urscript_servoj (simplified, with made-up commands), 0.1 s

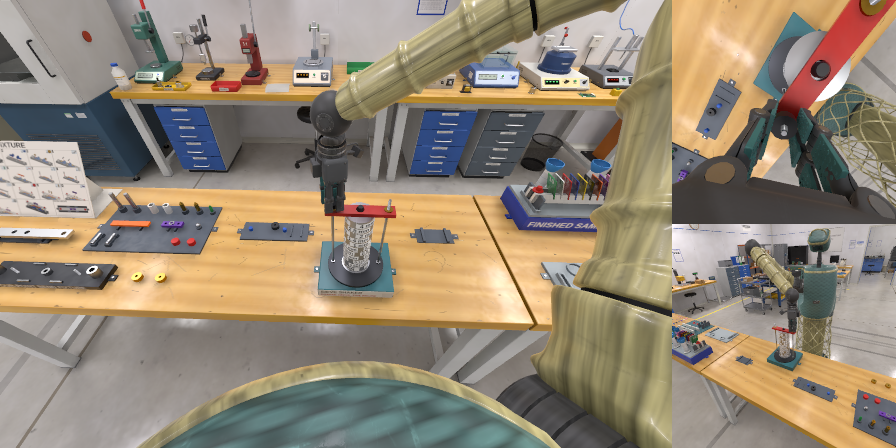R joints 139 31 36 118 -58 -55 146, 639 -149 319, 0 0 -100, -100 0 0, 27. Torso joints 712. Base. Head -15 46. Camera 127 -21 782, 67 -18 -72, -26 -97 0
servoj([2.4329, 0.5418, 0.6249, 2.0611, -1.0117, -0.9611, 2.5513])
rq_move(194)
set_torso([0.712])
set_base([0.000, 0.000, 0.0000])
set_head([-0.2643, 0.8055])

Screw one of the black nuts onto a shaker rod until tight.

servoj([2.4346, 0.5382, 0.6208, 2.0618, -1.0096, -0.9564, 2.5678])
rq_move(220)
set_base([0.000, 0.000, 0.0003])
